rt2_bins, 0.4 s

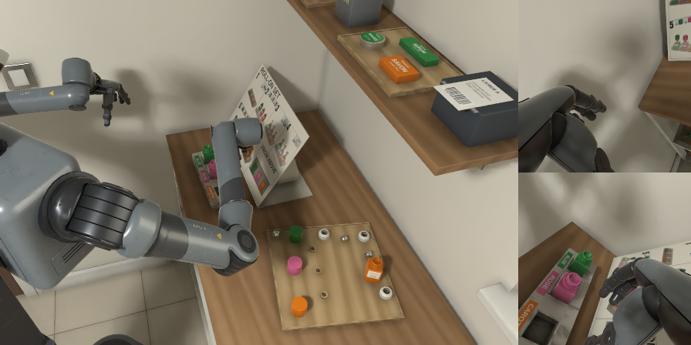R 626 -144 140, 1 0 -100, 72 69 1, 54, tips 17 11 124, 27 82 124, 6 82 124, -13 40 66. L 544 236 237, 0 0 -100, -97 -26 0, 96, tips 17 13 122, 29 -106 123, 6 -107 125, -18 -107 121. Camera -224 -674 1059, 64 33 -70, 48 -88 2

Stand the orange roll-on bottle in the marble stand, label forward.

0 102 57 130 128 128 107 110 128 128 128 128 128 128 128 128 128 128 128 128 128 128 128 128 128 128 0 128 128 128 128 128 128 128 128 128 128 128 128
